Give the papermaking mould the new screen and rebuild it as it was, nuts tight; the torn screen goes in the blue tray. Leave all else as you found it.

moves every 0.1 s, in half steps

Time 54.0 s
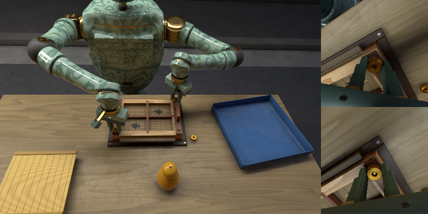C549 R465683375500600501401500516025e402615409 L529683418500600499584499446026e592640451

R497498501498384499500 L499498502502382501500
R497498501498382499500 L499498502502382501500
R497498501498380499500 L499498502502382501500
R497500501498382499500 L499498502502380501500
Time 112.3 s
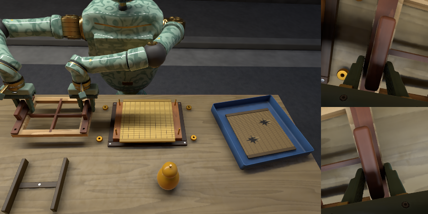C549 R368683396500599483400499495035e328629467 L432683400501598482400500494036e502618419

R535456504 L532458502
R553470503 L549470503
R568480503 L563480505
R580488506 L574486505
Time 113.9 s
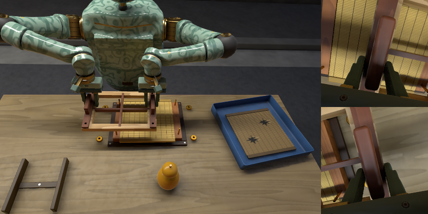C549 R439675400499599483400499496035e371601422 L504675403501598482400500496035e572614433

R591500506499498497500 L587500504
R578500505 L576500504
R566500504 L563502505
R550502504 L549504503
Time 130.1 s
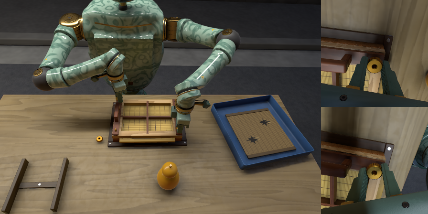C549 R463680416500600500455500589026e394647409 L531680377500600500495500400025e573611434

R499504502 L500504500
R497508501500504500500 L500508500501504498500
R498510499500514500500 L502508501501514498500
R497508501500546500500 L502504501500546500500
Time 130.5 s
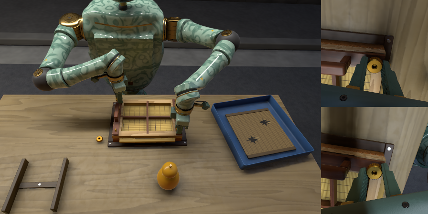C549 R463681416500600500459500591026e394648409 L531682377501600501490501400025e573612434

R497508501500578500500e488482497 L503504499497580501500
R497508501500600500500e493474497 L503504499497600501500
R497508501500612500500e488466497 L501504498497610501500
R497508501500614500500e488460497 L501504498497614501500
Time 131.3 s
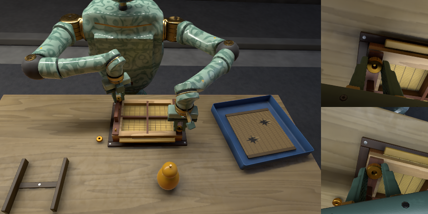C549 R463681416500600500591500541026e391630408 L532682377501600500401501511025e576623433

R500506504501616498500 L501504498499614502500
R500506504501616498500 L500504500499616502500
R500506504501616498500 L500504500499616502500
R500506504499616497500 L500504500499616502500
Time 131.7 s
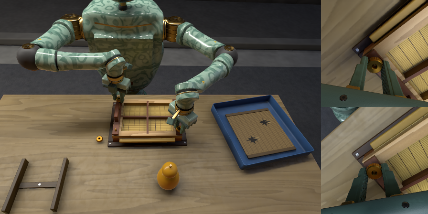C549 R463682416499600500590501456026e391620409 L532682377501600500444501583025e576629433

R500506504499616497500 L500504500499616502500
R501506503499616497500 L500504500499616502500
R503506503499616497500 L500504500499616502500
R503506503499616497500 L500504500499618502500
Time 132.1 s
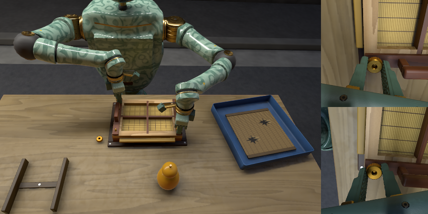C549 R463682416499600500525500403026e393609412 L532682377501600500527500596025e576635433

R504504502499616497500 L500504500499616502500
R504504502499618497500 L500504500499616502500
R502504501499618497500 L500504500500616500500
R502504501499616497500 L500502500500616500500
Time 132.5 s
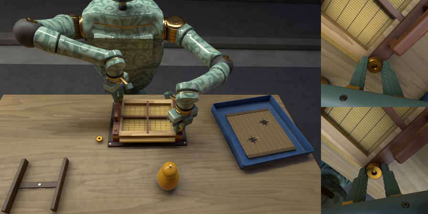C549 R463682416499600500451500413026e396599415 L532682377501600500586499551025e575641432

R502504501499616497500 L500502500499618502500
R502504501499616497500 L502502501499616502500
R502504501499616497500 L502502501499616502500
R502504501499616497500 L502502501499616502500
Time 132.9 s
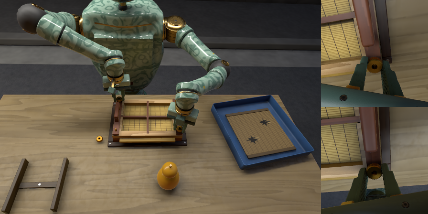C549 R463682416499600500400499492026e401589421 L532682377501600500590499457025e573647432

R500504500499612497500 L502502501499612502500
R500504500499592497500e513482514 L502502501499590502500
R500504500499566497512 L502502501499564502513
R498504499499536497500 L501502498500534500500
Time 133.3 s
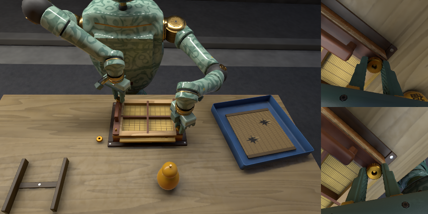C549 R463682416499600500418499557026e406583425 L532682377501600500543500410028e572651432

L501502498500512500500
hold
hold
L499500502
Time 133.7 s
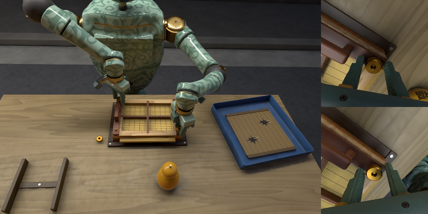C549 R463683416500600500421500561038e406583425 L532683377501600500538500407038e571652431

hold
R501498503
hold
hold
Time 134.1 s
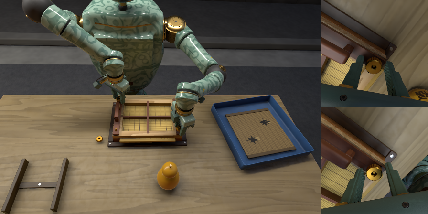C549 R463682416500600500421500561038e406583425 L532683377501600500538500408038e571652432

R499500502499478502500 L500498500500478500500
R499500502499452502500 L499498502500452500500
R500500500500424500500 L499500502500424500500
R500500500500402500500 L500500500500402500500
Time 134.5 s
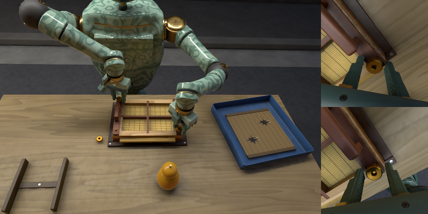C549 R463682416500600500402500521038e403587422 L532683377501600500574500433038e573649432

R498500499500394500500 L500498500502392501500e510476502
R500500500499392502500 L499498502502392501500
R500500500497390501500 L499498502500392500500
R500500500498390499500 L499498502500390500500
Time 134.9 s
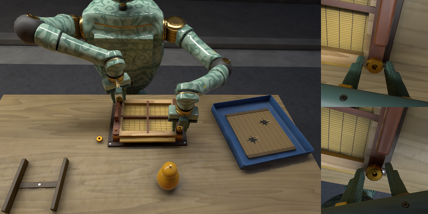C549 R463682416500600500419500442038e397597416 L532682377500600500600500509038e575643432

R499500502500390500500 L499498502502390501500
R499500502499390502500 L500498500502390501500
R500500500499392502500 L502498501501390498500
R499500502499392502500 L501500503501390498500
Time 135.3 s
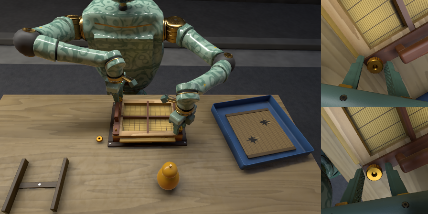C549 R463682416500600500489500401038e393607412 L532682377500600500560500580038e576637433

R499500502499390502500 L499500502502390501500
R500500500500390500500 L500498500502390501500
R500500500500390500500 L500498500500390500500
R499500502498390499500 L497498501500390500500
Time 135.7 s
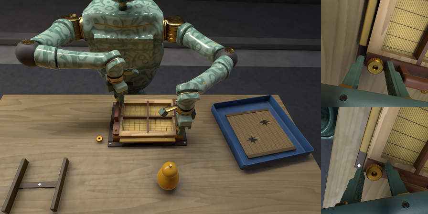C549 R463682416500600500566500425038e391617410 L532682377500600500480500598038e577631433

R499498502497390501500 L499498502502390501500
R500498500499394502500e500544494 L499498502502394501500
R500500500500414500500 L499498502500414500500
R499502502500440500474 L499500502500440500474
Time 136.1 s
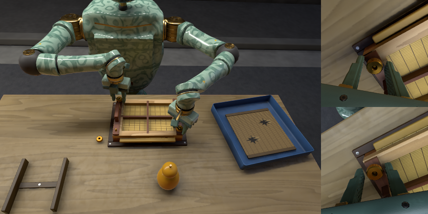C549 R463682416500600500598500482038e391626408 L532682377500600500424500565038e577626434

R499500502500470500500 L499500502500470500500
L500498500500490500500
hold
hold
hold
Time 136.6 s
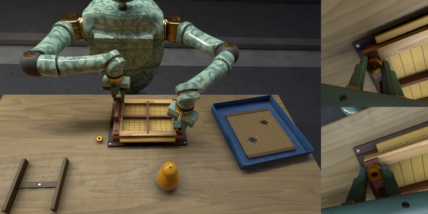C549 R463682416500600500600500495026e391628408 L532683377500600500416500554026e577625434

R499498502500522500500 L502498501500524500500
R499498502500548500500 L502498501500550500500
R499498502500576500500 L502498501500576500500
R499498502500598500500 L502498501498600499500
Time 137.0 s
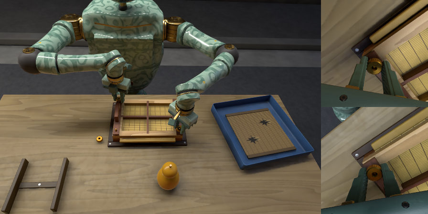C549 R463682416500600500596500471026e391623409 L532683377500600500432500573026e577628433

R499498502500608500500e504460506 L500498500498610499500
R499498502500612500500 L500498500498610499500
R499498502501612498500 L500498500497610501500
R499498502501610498500 L502498501497612501500
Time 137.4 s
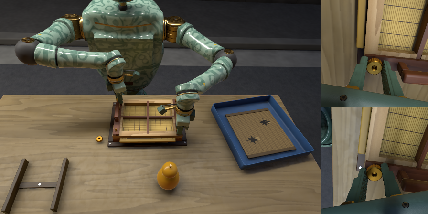C549 R463682416499600500544500410026e392614410 L532683377500600501507499600026e576633433

R499498502501610498500 L502498501497610501500
R499498502501610498500 L500498500497610501500
R499498502501610498500 L500498500497610503500
R498498504501610498500 L500498500497610503500
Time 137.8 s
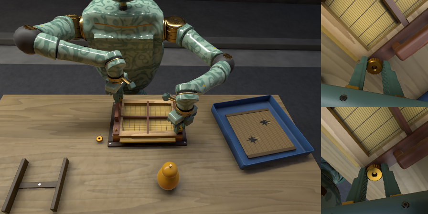C549 R463683416499600500453500412026e395604413 L532683377501600501585498553026e575638432

R498498504501612498500 L500498500497610503500
R498498504501610498500 L500498500498610504500e494536500
R499498502499610497500 L500498500498612504500
R499498502499610497500 L500498500498610504500
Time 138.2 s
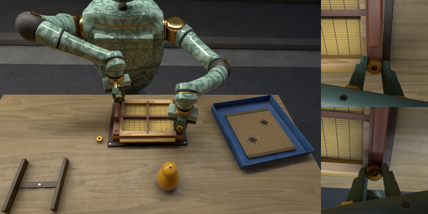C549 R463683416499600500406499466026e399594418 L532683377502600501598498482026e574645432

R499498502499610497500 L500498500498610504500
R499498502499606497500 L500498500500606504500
R499498502499586497500 L500498500500586504500
R499498502499562497512 L499498502500560504512
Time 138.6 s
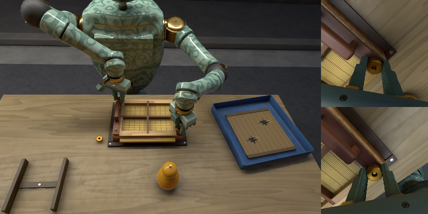C549 R463683416499600500410499544026e405585423 L532683377502600500556499417026e572650432

R499498502499532497500 L499498502500530504500
L499498502500510504500
R499498502 L497500501
hold
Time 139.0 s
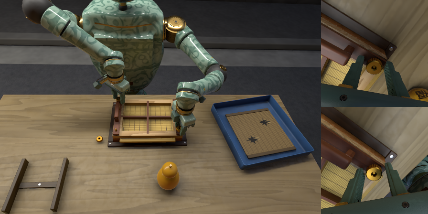C549 R463683416500600500421500561038e405583425 L532683377500600500537500407038e572652432

hold
hold
R500498500500476500500 L499498502500474500500
R500500500500446500500 L499498502501446498500
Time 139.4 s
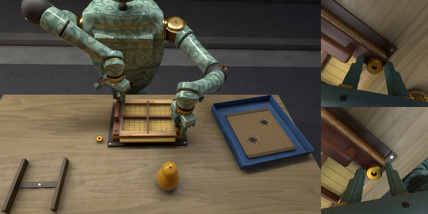C549 R463682416500600500414500551038e405584424 L532682377500600500550500413038e572651432

R500500500500416500500 L500500500503416499500e506482500
R499500502497394501500 L500500500502394501500
R500500500497384501500 L499498502500384500500
R500500500499382502500 L499498502500382500500
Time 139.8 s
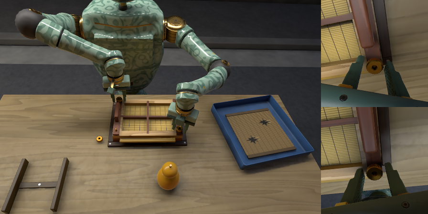C549 R463682416500600500404500473038e399593418 L532683377500600500597500475038e574646432

R499500502500382500500 L500498500500382500500
R499500502500382500500 L500498500502382501500
R500500500499382502500 L499498502502380501500
R500500500497384501500 L501498503502382501500
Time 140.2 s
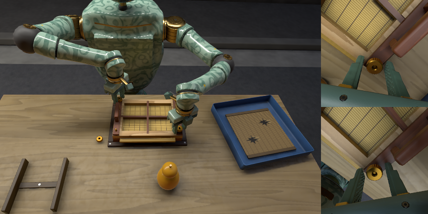C549 R463683416500600500461500408038e394605413 L532683377500600500580500561038e576639433

R499500502498382499500 L502498501501382498500
R499500502499382502500 L499498502501382498500
R498500499499382502500 L497498501502382501500
R500500500499382502500 L500500500502382501500
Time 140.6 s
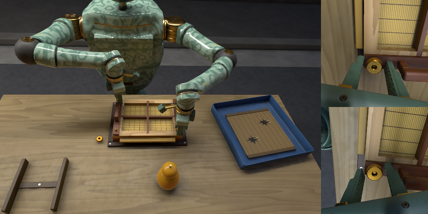C549 R463683416500600500548500412038e391615410 L532683377500600500502500600038e577632433

R499500502500384500500 L500500500500382500500
R499498502500382500500 L499498502500382500500
R499498502498382499500 L499498502502382501500
R500500500497382501500e502556494 L499498502502382501500
